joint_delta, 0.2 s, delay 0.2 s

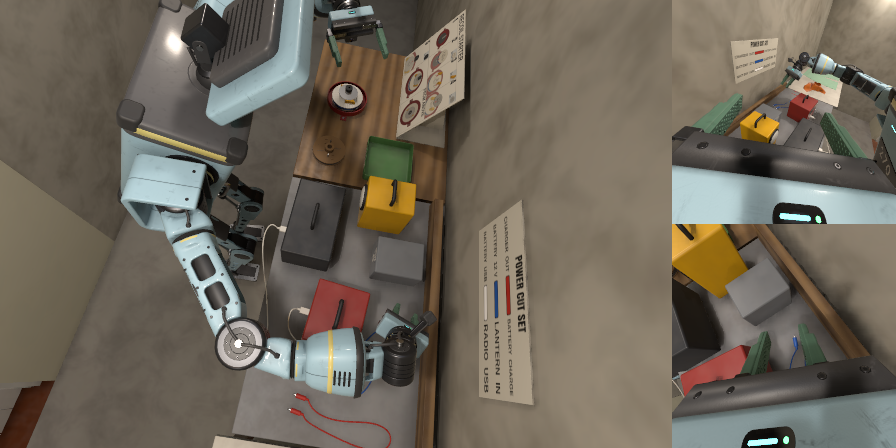R joints 107 62 -80 66 -58 73 -65, 607 -422 1011, 30 58 -75, 89 -45 1, 40. L joints 77 56 -16 128 -72 55 -9, 423 153 1264, 35 -92 -17, -94 -34 -6, 110. Torso joints 435. Base. Camera 338 -572 1912, 8 38 -92, 99 7 11

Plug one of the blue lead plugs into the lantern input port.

R389463507436521430404500 L592368326396429590450500 B500500500
